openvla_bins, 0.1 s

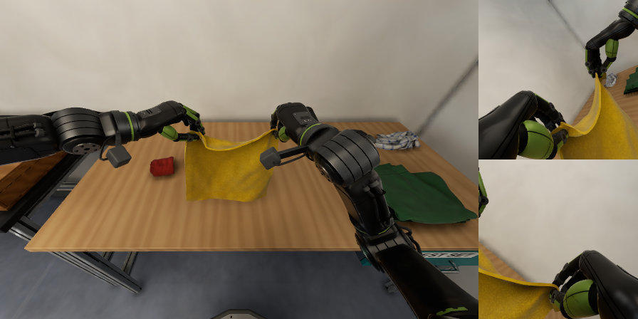R 95 -70 464, -13 16 98, -16 -98 14, 0, tips 17 45 122, 20 58 125, 2 48 126, -13 47 122, -27 49 109. L -112 -63 464, 47 32 83, -60 80 3, 0, tips 20 -45 122, 22 -61 126, 4 -58 125, -12 -53 122, -28 -55 109. Base. Head 0 43. Camera 1404, 0 -73 -68

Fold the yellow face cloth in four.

128 128 128 128 128 128 0 128 128 128 128 128 128 128 128 128 128 128 128 128 128 128 128 128 128 129 128 128 0 128 128 128 128 128 128 128 128 128 128 128 128 128 128 128 128 128 128 128 128
